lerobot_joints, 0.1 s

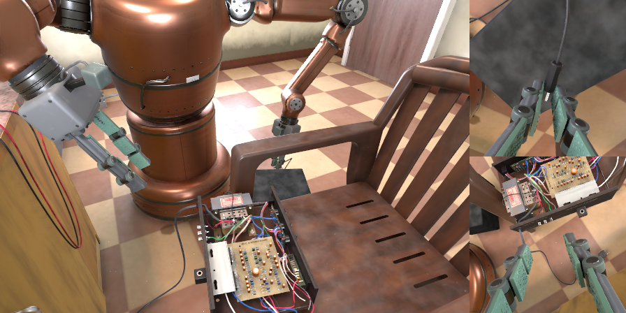R joints 123 76 -90 108 120 -60 -24, 722 -141 702, 2 44 -90, 97 -22 -9, 45. L joints 44 94 -103 129 -5 -26 37, 331 363 301, 8 -21 -98, 94 35 0, 14. Torso joints 47. Camera 1140 -100 1006, -76 26 -59, 33 94 -1
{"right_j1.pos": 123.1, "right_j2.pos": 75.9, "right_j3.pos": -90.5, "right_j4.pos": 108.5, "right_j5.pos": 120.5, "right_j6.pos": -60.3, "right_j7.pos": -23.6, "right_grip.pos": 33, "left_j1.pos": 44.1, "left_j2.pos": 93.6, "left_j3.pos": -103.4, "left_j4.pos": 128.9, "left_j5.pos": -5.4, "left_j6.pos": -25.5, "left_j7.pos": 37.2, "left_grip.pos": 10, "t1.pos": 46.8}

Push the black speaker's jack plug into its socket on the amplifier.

{"right_j1.pos": 123.1, "right_j2.pos": 75.9, "right_j3.pos": -90.5, "right_j4.pos": 108.5, "right_j5.pos": 120.5, "right_j6.pos": -60.3, "right_j7.pos": -23.6, "right_grip.pos": 33, "left_j1.pos": 49.1, "left_j2.pos": 94.5, "left_j3.pos": -105.7, "left_j4.pos": 131.1, "left_j5.pos": 4.9, "left_j6.pos": -26.3, "left_j7.pos": 34.8, "left_grip.pos": 0, "t1.pos": 46.8}
